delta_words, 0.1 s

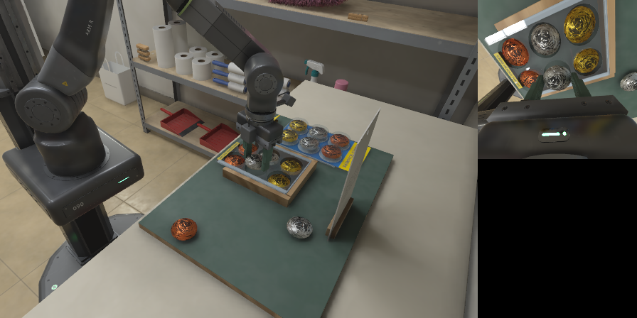R 57 497 602, -1 100 0, 66 0 -75, 54. Base. Camera 573, 2 64 77, 100 -3 0

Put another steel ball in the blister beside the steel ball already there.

R right 2 down 12 away 1 tipaway 0 close 6 B500500500
